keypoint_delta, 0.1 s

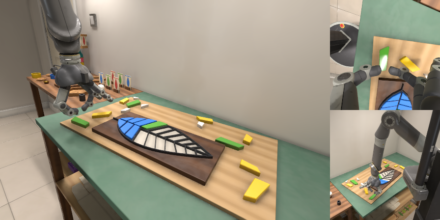R -296 274 583, 2 100 4, 46 -5 89, 17, tips 0 -21 158, 30 123 158, 0 19 160, -30 125 157. Base. Camera 339, 2 39 92, 100 -6 0

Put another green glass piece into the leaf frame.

R501503497497501494504500507t500496500i500502499m500504500r500499501 B500500500
